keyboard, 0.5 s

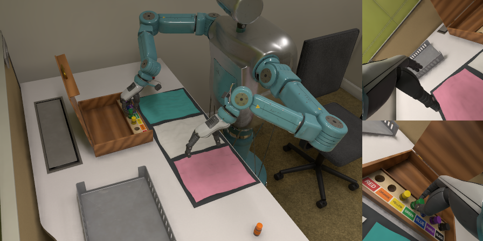R -181 885 1090, 0 100 0, -90 0 -43, 6, tips 15 33 124, 15 62 125, 7 45 62. L 116 754 745, 0 100 0, 91 0 42, 96, tips 15 12 123, 21 -106 124, 4 -106 125. Base. Camera 955, 3 65 76, 100 -5 0

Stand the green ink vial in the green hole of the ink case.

R> f10 x6
